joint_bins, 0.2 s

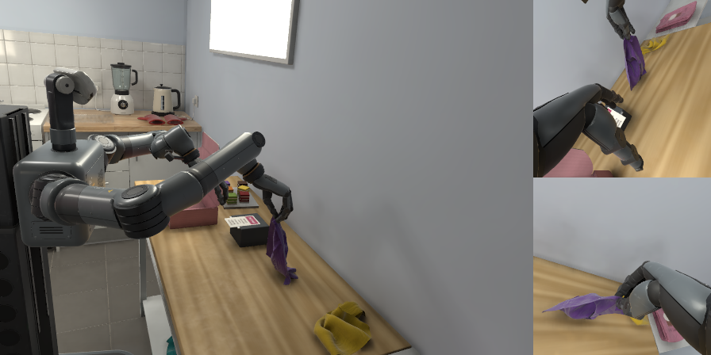R joints 84 64 -59 91 -118 81 -123, 653 -155 1025, 12 -3 -99, 97 -22 12, 0, tips 16 45 121, 24 56 125, 6 56 124, -13 50 121. L joints 62 67 -45 144 63 -86 68, 458 63 986, 1 -1 -100, -95 32 -1, 96, tips 17 13 122, 29 -106 123, 6 -107 125, -18 -107 121. Torso joints 538. Base. Camera 395 -1136 1478, 20 93 -32, 98 -19 9

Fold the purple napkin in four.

131 140 133 135 133 133 126 0 128 128 128 128 128 128 128 128 128 128 128 128 127 129 128 128 128 129 128 255 128 128 128 128 128 128 128 128 128 128 128 128 128 128 128 128
